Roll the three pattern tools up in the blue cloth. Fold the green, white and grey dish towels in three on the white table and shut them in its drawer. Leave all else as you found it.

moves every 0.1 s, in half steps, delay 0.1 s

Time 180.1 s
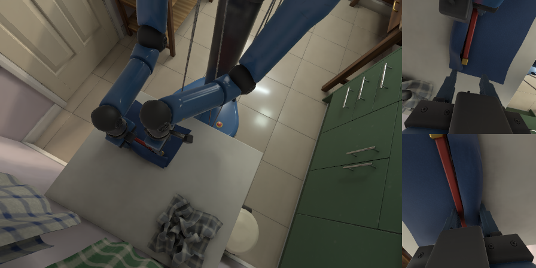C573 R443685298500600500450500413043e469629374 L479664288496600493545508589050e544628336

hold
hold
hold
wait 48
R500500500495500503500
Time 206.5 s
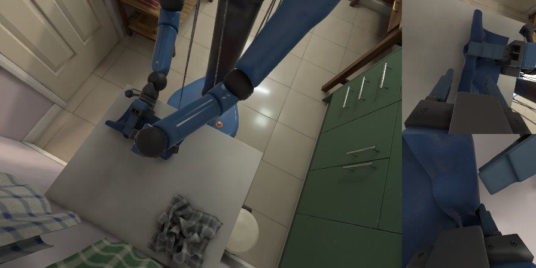C573 R444674301456524414489403478042e483634426 L459664294466590526545491589066e541624329

R500492500 L518488504470502515500
R500490500 L520488504470502515500
R499490498 L520488504470500515500
R499492498 L518490504470500515500
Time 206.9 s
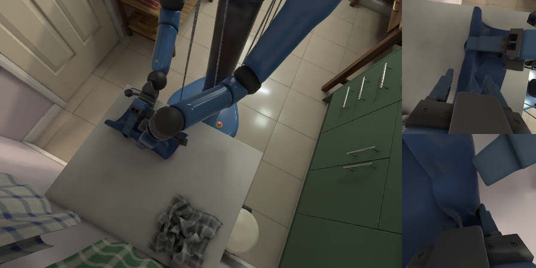C573 R444672301456524414489403478042e483634427 L464661295455589505545518588066e551630338

R500492500 L516494505470500515500
R500494500 L514496506470500515500
R502496499 L512500505470500515500
L510504506468500516500
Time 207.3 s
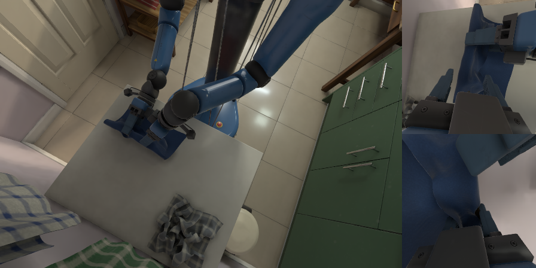C573 R444671300456524414489403478042e483634427 L467660295446583487542540582066e562634348

R500498500 L509508504468500516500
L507512505470500515500
L508512507471500517500
L508512507471500517500
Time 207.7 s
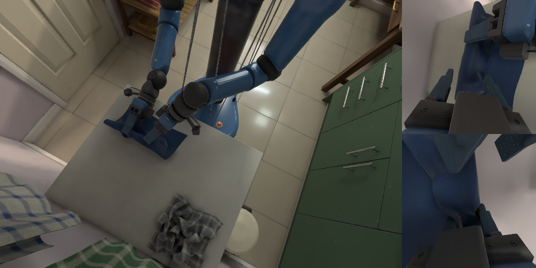C573 R444670300456524414489403478042e483634427 L469661297436569466535565567066e574636357

L508512507468500516500
L506512508468500516500
L507512510470500515500
L506510508470500515500
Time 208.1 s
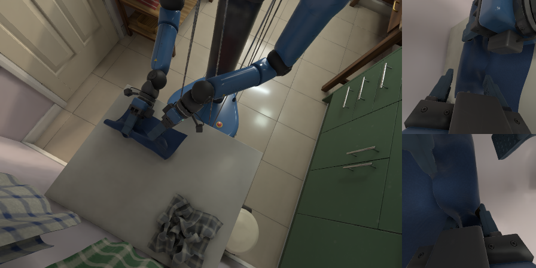C573 R445670300456524414489403478042e483634427 L471664298429551452526583549066e585635362

L505508506473500514500
L504508504475500513500
L503508501477500512500
L496510497483500511500
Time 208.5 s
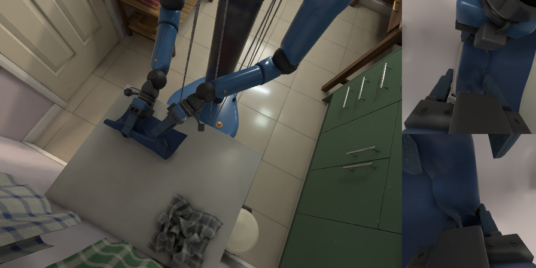C573 R445670300456524414489403478042e483634427 L472666300425534444517593533066e590635363

L493510495488500508500
L496506496
hold
hold
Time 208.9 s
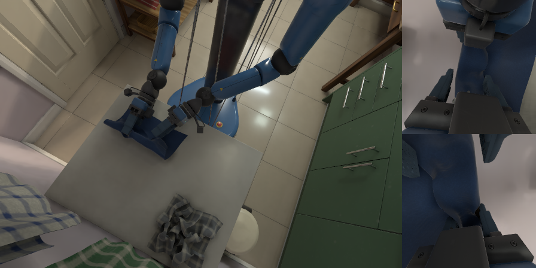C573 R444670300456524414489403478042e483634427 L471669299423522441511597522066e589635363

L500498500
hold
hold
hold
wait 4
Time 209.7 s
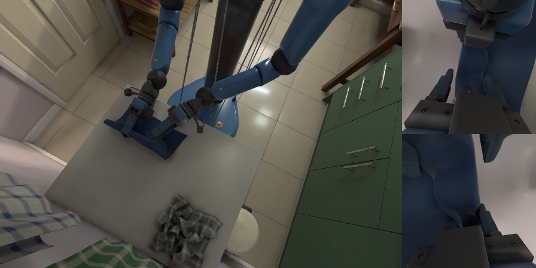C573 R444670300456524414489403478042e483634427 L471668299423522440511597522066e589635363

hold
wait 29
L500500500500500500505
L496500496
L489500492500500500510
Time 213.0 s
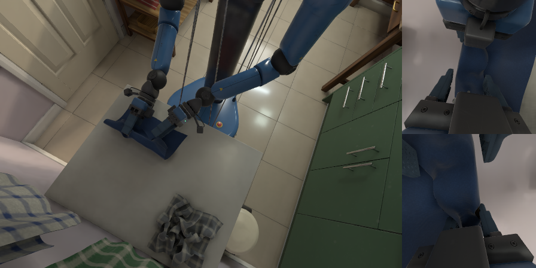C573 R444670300456524414489403478042e483634427 L471669299423522440511597522066e589635363

L482502487
L478504482
L478504482
L478506482
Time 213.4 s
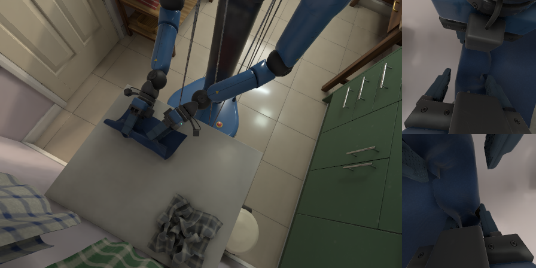C573 R444670300456524414489403478042e483634427 L467669296423522440511597521076e584635361

L478506482
L478506482
L482504487
L487502491
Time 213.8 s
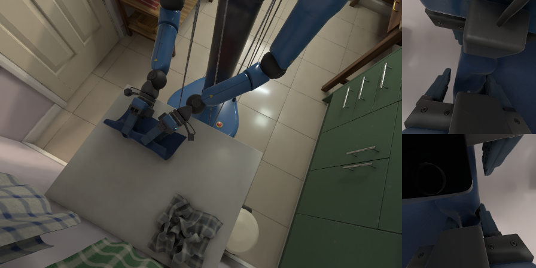C573 R444670300456524414489403478042e483634427 L462670292423522440511597521076e578636359

hold
L499500498
hold
hold
hold
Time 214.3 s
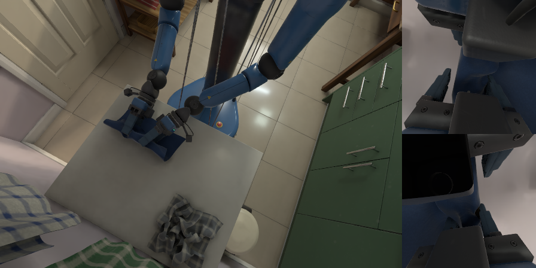C573 R444670300456524414489403478042e483634427 L461671291423522440511597522076e576636358

hold
hold
hold
L500500500500502500494
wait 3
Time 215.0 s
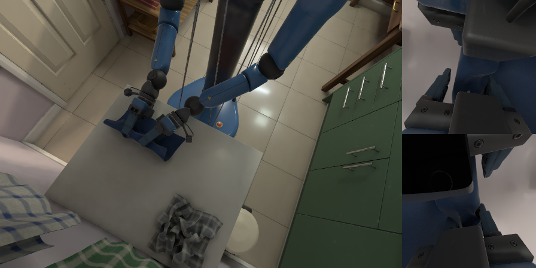C573 R444670300456524414489403478042e483634427 L461671291422522441511597522075e576636358

L501498502500500500494
hold
L500500500500500500494
hold
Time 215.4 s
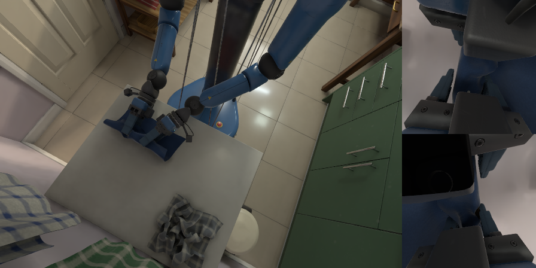C573 R444670300456524414489403478042e483634427 L461671291422522441511597522064e576636358

L500500500500500500494
hold
L500500500500500500494
hold
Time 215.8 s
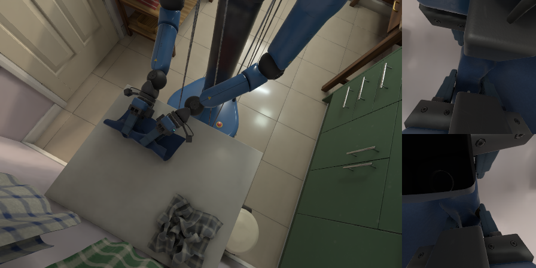C573 R444671300456524414489403478043e483634427 L461671291422522441511597522048e576636358

L500500500500500500494
hold
hold
hold
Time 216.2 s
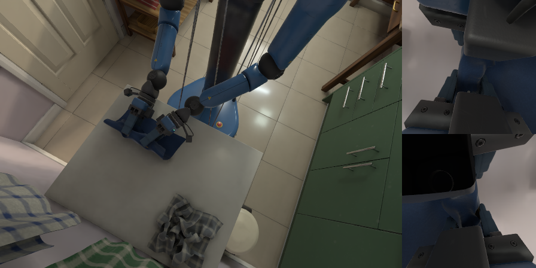C573 R444670300456524414489403478043e483634427 L461671291422522441511597522047e576636358

L500500500499500498494
L500500500499500498492
hold
L500500500500500500500
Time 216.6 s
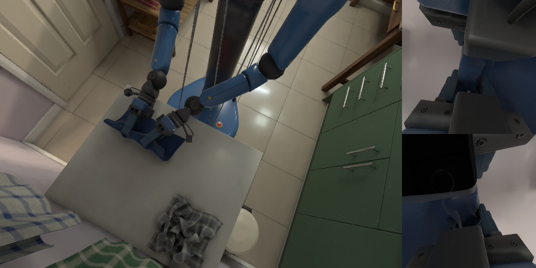C573 R444670300456524414489403478043e483634427 L461671291422522441512597521045e576636358

hold
L500500500500500500492
hold
hold
R500498500499500498515
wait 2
